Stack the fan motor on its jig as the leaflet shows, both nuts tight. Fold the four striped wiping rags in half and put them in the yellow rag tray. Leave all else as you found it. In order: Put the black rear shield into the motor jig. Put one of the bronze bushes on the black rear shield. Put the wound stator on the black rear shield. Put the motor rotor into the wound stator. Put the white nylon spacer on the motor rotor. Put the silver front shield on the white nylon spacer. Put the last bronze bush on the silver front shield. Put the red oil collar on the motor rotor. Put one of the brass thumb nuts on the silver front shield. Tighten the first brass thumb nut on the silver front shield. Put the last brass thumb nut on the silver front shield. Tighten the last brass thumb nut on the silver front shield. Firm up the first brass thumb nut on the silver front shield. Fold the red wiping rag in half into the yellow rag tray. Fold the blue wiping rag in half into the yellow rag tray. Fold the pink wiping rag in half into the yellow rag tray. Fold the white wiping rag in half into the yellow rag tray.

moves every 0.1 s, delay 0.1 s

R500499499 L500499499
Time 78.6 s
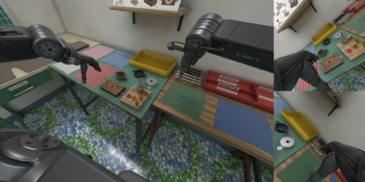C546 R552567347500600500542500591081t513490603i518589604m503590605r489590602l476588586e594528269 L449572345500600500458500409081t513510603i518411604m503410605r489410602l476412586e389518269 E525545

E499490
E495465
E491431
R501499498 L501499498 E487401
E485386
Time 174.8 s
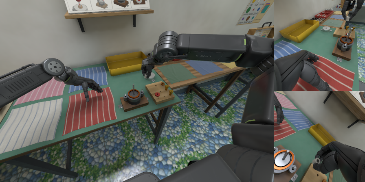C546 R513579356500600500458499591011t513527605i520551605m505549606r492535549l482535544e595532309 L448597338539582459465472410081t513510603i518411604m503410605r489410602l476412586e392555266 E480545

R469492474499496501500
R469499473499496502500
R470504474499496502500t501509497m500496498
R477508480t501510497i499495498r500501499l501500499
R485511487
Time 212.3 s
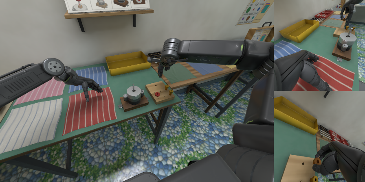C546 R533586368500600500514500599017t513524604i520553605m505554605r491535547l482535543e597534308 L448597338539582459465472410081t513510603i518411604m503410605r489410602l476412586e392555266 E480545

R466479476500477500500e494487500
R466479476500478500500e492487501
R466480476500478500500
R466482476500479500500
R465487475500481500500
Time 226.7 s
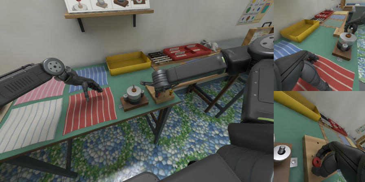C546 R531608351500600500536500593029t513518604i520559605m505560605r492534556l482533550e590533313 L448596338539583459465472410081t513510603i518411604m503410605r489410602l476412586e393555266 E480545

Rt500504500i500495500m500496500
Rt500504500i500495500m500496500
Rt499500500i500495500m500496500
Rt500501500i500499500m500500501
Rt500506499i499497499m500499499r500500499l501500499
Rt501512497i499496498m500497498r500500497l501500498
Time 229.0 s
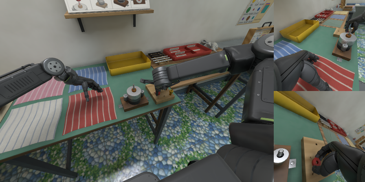C546 R531605351500600500536500593021t513520604i520554606m505554605r492535548l482534543e590532312 L448596338539582459465472410081t513510603i518411604m503410605r489410602l476412586e392555266 E480545

R500493499r500500501
hold
hold
hold
hold
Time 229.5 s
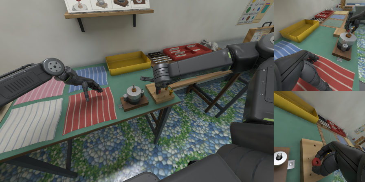C546 R531602351500600500536500593022t513520605i520554606m505554605r492535549l482534544e591531311 L448596338539582459465472410081t513510603i518411604m503410605r489410602l476412586e392555266 E480545

R500492499
R499484498
R498473498e500485494
R497466497500499500500e499479491
R493465497500494500500e499479491
R489467496500489500500
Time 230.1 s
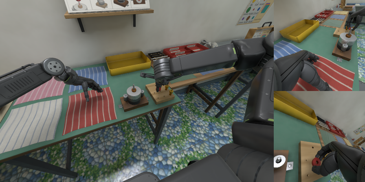C546 R530596351500600500536500593022t513520605i520554606m505554605r492535549l482534544e592528309 L448596338539582459465472410081t513510603i518411604m503410605r489410602l476412586e392555266 E480545

R485473495500484500500
R483477494500481500500
R481480494500479500500
R481482494500479500500
R480483494500478500500
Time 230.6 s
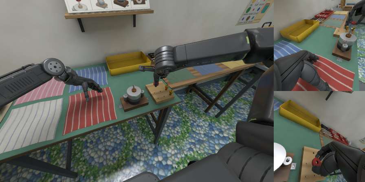C546 R525585350500600500518500598022t513520605i520554606m505554605r492535549l482534544e593523306 L448597338539582459465472410081t513510603i518411604m503410605r489410602l476412586e392555266 E480545

R480483494500479500500
R480483494500478500500
R480483494500479500500
R477485493500478501500e496494499
R473487492500479501500
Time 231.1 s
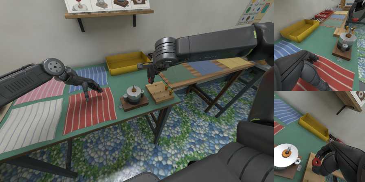C546 R517579348500600500489500599022t513520605i520554606m505554605r492535549l482534544e593522305 L448597338539582459465472410081t513510603i518411604m503410605r489410602l476412586e392555266 E480545

R468491490500480502500
R464495489501481502500t501508498i500495498m500497499
R461499488501482502500t501509498
R462503488501483502500t501510498r500501499l500500499
R470507491500487502500m499496499
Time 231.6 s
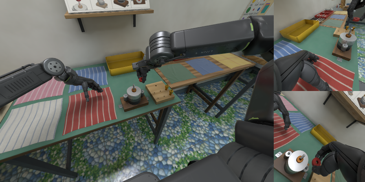C546 R505576345499600501463499593021t513520604i520554605m505554605r492535549l482534544e588519307 L448597338539583459465472410081t513510603i518411604m503410605r489410602l476412586e392555266 E480545

R480510493500492502500l500501499
R490508496500496502500i499494499
hold
hold
hold
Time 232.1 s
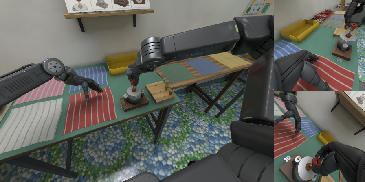C546 R497578342497600501452498588021t513521604i521554606m504554605r492536548l481535543e583520310 L448597338539582459465472410081t513510603i518411604m503410605r489410602l476412586e393555266 E480545

R500500499
hold
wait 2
R500500499
R500501499
R500502499
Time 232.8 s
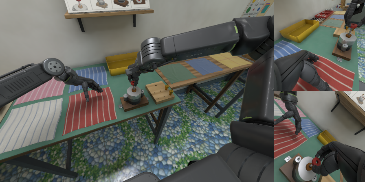C546 R497579342497600501452498588020t513521605i521554606m504553605r492536548l481535543e584520310 L448597338539582459465472410081t513510603i518411604m503410605r489410602l476412586e393555266 E480545

R501503499
R501503499
R501503499
R500503499
R500503499
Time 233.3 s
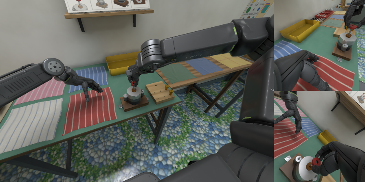C546 R497580342497600501452498588021t513521605i521554606m504553605r492536548l481535543e584520311 L448597338539582459465472410081t513510603i518411604m503410605r489410602l476412586e393555266 E480545

R500503499
R500503499
R500504499
R500504499e497498501
hold
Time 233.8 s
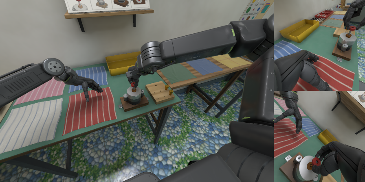C546 R497582342497600500452498588021t513521605i521554606m504553605r492536548l481535543e583521311 L448597338539582459465472410081t513510603i518411604m503410605r489410602l476412586e393555266 E480545

hold
hold
hold
R500501499
R500503499
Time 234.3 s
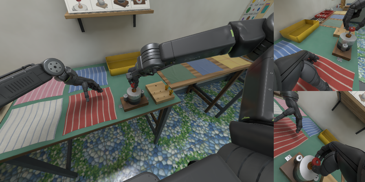C546 R497583342497600501452498588020t513521605i521554606m504553605r492536548l481535543e583520311 L448597338539582459465472410081t513510603i518411604m503410605r489410602l476412586e393555266 E480545

R500506499
R501507499t500509498i498493498m501498499r499500499
R501508499
R501509499
R500510498
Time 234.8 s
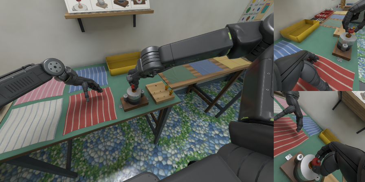C546 R497585343497600501452498588021t512521604i520554606m505554605r491536547l481535543e583521312 L448597338539582459465472410081t513510603i518411604m503410605r489410602l476412586e393555266 E480545

R500510498
R500508499
R500506499
hold
hold
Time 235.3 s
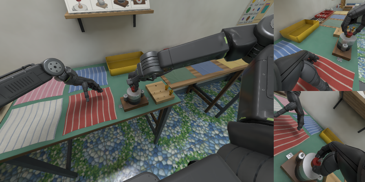C546 R497588342497600501452498588021t512521604i520554606m505554605r491536547l481535543e582523313 L448597338539582459465472410081t513510603i518411604m503410605r489410602l476412586e393555266 E480545

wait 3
Rt501504499i500497499m500498500
Rt500501500i500500501m500500501
Rt500499500i500501500m500501500
Rt500498500i500502500m500502500
Rt500498500i500502499m500503499
Rt500497500i500503500m500503500
Rt500497500i500507500m500505500r500499503l501498502
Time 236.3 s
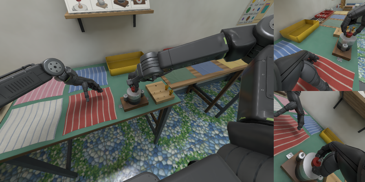C546 R497589342497600501452498588025t512518605i520556606m505556605r491536547l481535543e582523313 L448597338539582459465472410081t513510603i518411604m503410605r489410602l476412586e393555266 E480545

Rt501499500i500505500l500499502
Rm500503500r500498506l501498505
Rr500500504l500499503
Rl500500501
Rr500500502l500500501
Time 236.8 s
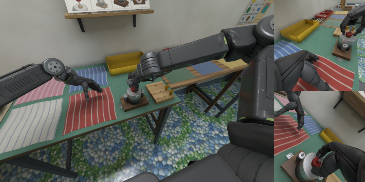C546 R497589342497600501452498588032t513517604i520562606m505561605r491534553l482533547e582523313 L448597338539582459465472410081t513510603i518411604m503410605r489410602l476412586e393555266 E480545

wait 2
R500495499r500500501l501500501
R500489499500500499500r500500501l501500501
R500482499500500498500l500500501
R501476499l500500501
R503474500500501498500l500500501
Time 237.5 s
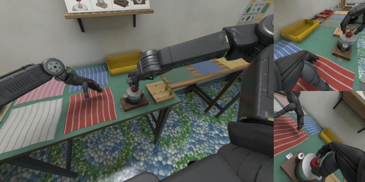C546 R497587342498600500452498588032t513517605i520562606m505561605r491534555l482533549e582522312 L448597338539582459465472410081t513510603i518411604m503410605r489410602l476412586e392555266 E480545

R508476502500502498500
R515483505500505498500
R521490507500507499500
R525496508500508499500
R526499508500508500500
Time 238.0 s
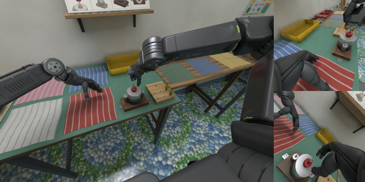C546 R501579344500600500456500590032t513517605i520562606m505561605r491534555l482533550e585520310 L448597338539582459465472410081t513510603i518411604m503410605r489410602l476412586e393555266 E480545

R523500507500507500500
R518499505500506500500e512511497
R511499503e507508499
Re503506501
hold
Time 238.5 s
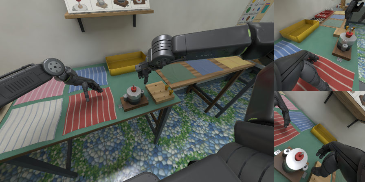C546 R509578347500600500464500593032t513517605i520562606m505561605r491534555l482533550e591523307 L448597338539582459465472410081t513510603i518411604m503410605r489410602l476412586e392555266 E480545

hold
hold
R506501501500502500500t500501500i500499500
R513503504500504500500
R522506508500507500500
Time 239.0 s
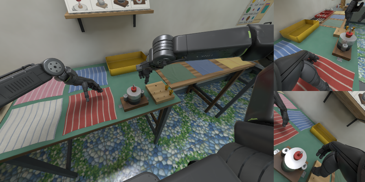C546 R510579347500600500465500594032t513517605i520561606m505561605r491534555l482533550e592524307 L448597338539582459465472410081t513510603i518411604m503410605r489410602l476412586e393555266 E480545

R529509511500509500500
R534510513500510500500
R536511514500510500500
R537510514500511499500
R537511514500511499500
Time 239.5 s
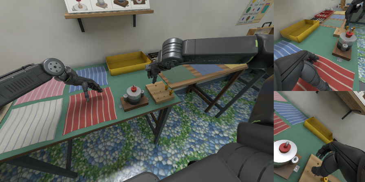C546 R521582352499600500476500597031t513518605i520561606m505561605r491534555l482533550e598529305 L448597338539582459465472410081t513510603i518411604m503410605r489410602l476412586e392555266 E480545

R537511514500511499500
R537511514500511500500e515513489
R536511514501511500500e515515489
R535513514501511500500e513519491
R532518512501510499500
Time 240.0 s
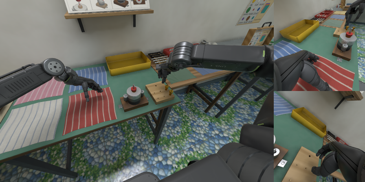C546 R536587358499600500491500600031t513518605i520561606m505561605r491534555l482533550e605536300 L448597338539582459465472410081t513510603i518411604m503410605r489410602l476412586e392555266 E480545

R527523510500509499500
R520524507500507499500
R514521505500505500500
R508513502
hold
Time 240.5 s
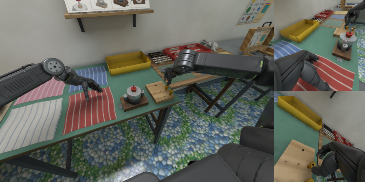C546 R545595362500600500501500600031t513518605i520561606m505561605r491534555l482533550e609542298 L448596338539583459465472410081t513510603i518411604m503410605r489410602l476412586e392555266 E480545

R501502499
R500500499
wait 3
R500501499
R500504499
R500508499500501500500
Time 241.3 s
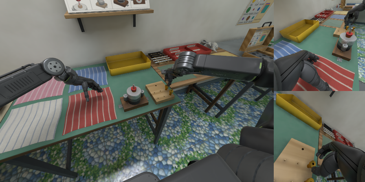C546 R545596362500600500502500600031t513518605i520561606m505561605r491534555l482533550e609543298 L448596338539583459465472410081t513510603i518411604m503410605r489410602l476412586e392555266 E480545

R500511499e499507503
R499513498e498508504
R500513498e499509503
R500511499
R500509499
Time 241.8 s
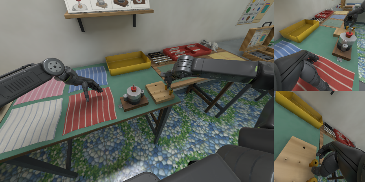C546 R545600362500600500502500600031t513518605i520561606m505561605r491534555l482533550e609545298 L448596338539583459465472410081t513510603i518411604m503410605r489410602l476412586e392555266 E480545

hold
hold
hold
hold
Rt500503500i500495500m500497500
Rt500505500i500493500m500495500
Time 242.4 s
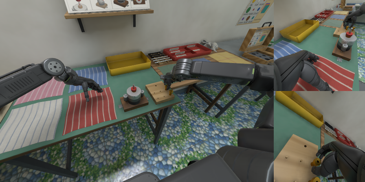C546 R545603362500600500502500600031t513518605i520561606m505561605r491534555l482533550e609546298 L448597338539583459465472410081t513510603i518411604m503410605r489410602l476412586e392555266 E480545

Rm500495500
Rt500505500i500493499m500495500
Rt500504500i500493500m500495500
Rt500504500i500494500m500495500
Rt500499500i499499500m500495500
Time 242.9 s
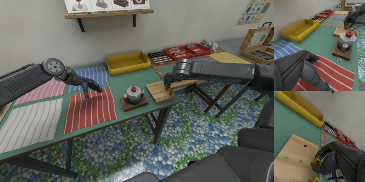C546 R545603362500600500502500600018t513523605i521552606m505555605r491534555l482533550e609546298 L448597338539583459465472410081t513510603i518411604m503410605r489410602l476412586e392555266 E480545

Rt500502500i499498499m500499500
Rt500507498i499494498m500498499
Rt501513497i499492498m500497498r500500498l501500498
Rt501510497i499494498m500497498
Rr500500498
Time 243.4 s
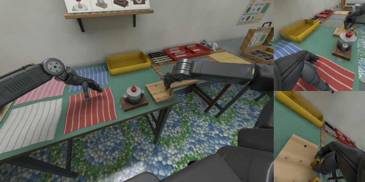C546 R545603362500600500502500600015t512523605i521550606m505552605r491534555l482533549e609546298 L448597338539583459465472410081t513510603i518411604m503410605r489410602l476412586e392555266 E480545

Rt501509498r500500498l500500498
Rr500500498
hold
Rr500500498l501501498
hold
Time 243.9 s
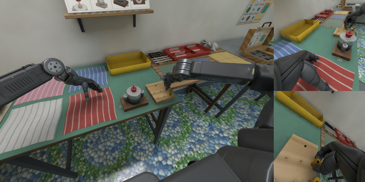C546 R545603362500600500502500600015t512523605i520550606m505552605r491534551l482533546e609546298 L448597338539583459465472410081t513510603i518411604m503410605r489410602l476412586e392555266 E480545

R499498499
R499492499r500501498l500501499
R499484498
R498474498
R498466497
R494461496500497500500
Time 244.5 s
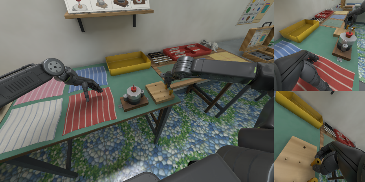C546 R545600362500600500502500600015t512523605i520550606m505552605r492535549l482535544e609546298 L448597338539582459465472410081t513510603i518411604m503410605r489410602l476412586e392555266 E480545

R489461494500494500500
R481466491500489500500
R473472488500485499500
R468476486500482500500
R465479485500480500500
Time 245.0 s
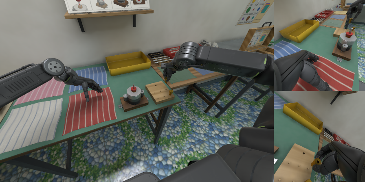C546 R541587360500600500496500600015t512523605i520550606m505552605r492535549l482535544e608542298 L448597338539582459465472410081t513510603i518411604m503410605r489410602l476412586e392555266 E480545

R465480484500479500500e489485508
R464480484500479500500t502510497r500501499l500500499
R464480484500479500500t502511497i499493498m500496499
R464480484500479500500t502512497r500501498
R464481484500479501500
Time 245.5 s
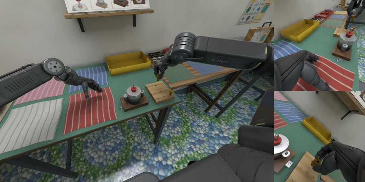C546 R527579354501600500467500594015t513524604i521550606m505552605r492536548l482535544e604537301 L448596338539583459465472410081t513510603i518411604m503410605r489410602l476412586e392555266 E480545

R464482484500479501500
R463486484500479501500
R462491484500479500500e481487513
R461495484500479500500e480487513
R460497484500480500500
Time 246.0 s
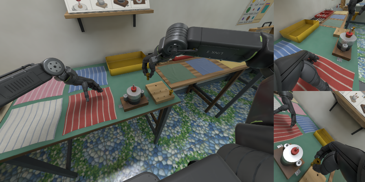C546 R514573349500600500444500583015t513524604i521550606m506552605r492536547l482535543e598532306 L448596338539583459465472410081t513510603i518411604m503410605r489410602l476412586e392555266 E480545

R460499483500480501500
R460499483500480501500
R460500483500480501500
R461501484500481501500
R465509486500482500500
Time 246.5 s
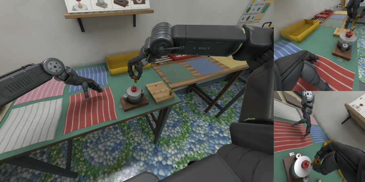C546 R497572343500600500422500563015t513524604i521550606m506552605r492536547l482535543e589528311 L448597338539583459465472410081t513510603i518411604m503410605r489410602l476412586e392555266 E480545

R470517488500484500500
R479528491499488500500e482507512
R486533493499491500500
R493532496
R497526497
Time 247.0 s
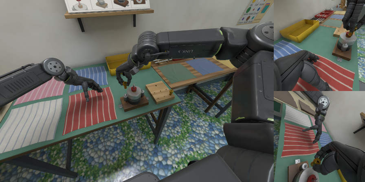C546 R487579339501600500411501546015t513524604i521550606m506552605r492536547l482535543e581529316 L448596338539583459465472410081t513510603i518411604m503410605r489410602l476412586e393555266 E480545

R500517498
hold
hold
hold
Rt502511497m499495498
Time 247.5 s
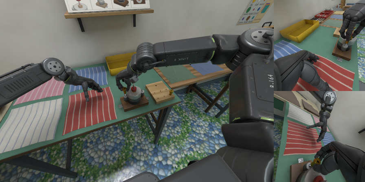C546 R486586338501600499410501544015t513524604i521550606m506552605r492536547l482535543e580532318 L448596338539583459465472410081t513510603i518411604m503410605r489410602l476412586e393555266 E480545

hold
hold
hold
hold
R500500499501500501500
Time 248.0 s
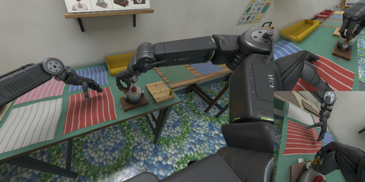C546 R486586338501600499410501544015t513524604i521550606m505552605r492536547l482535543e580532318 L448596338539582459465472410081t513510603i518411604m503410605r489410602l476412586e393555266 E480545

R500501499
R500502499
hold
R500501499
R500501499
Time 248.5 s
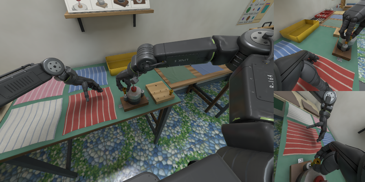C546 R486587338500600500410500544015t513524604i521550606m505552605r492536547l482535543e581532318 L448596338539582459465472410081t513510603i518411604m503410605r489410602l476412586e393555266 E480545

R500502499
hold
R501502499
R501502499
hold
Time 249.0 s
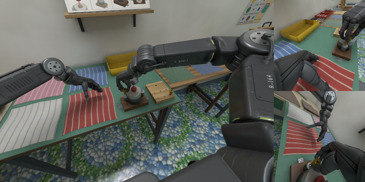C546 R486588338500600500410500544015t513524604i521550606m505552605r492536547l482535543e581533318 L448596338539582459465472410081t513510603i518411604m503410605r489410602l476412586e393555266 E480545

R500501498
hold
hold
hold
R500500499
hold
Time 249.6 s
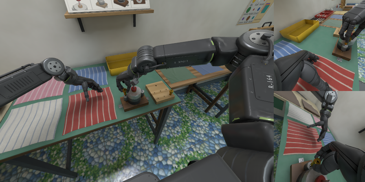C546 R486588338500600500410500544015t513524604i521550606m505552605r492536547l482535543e581533318 L448596338539582459465472410081t513510603i518411604m503410605r489410602l476412586e393555266 E480545

R500501499t500511497i498492498
R500501499
hold
hold
hold
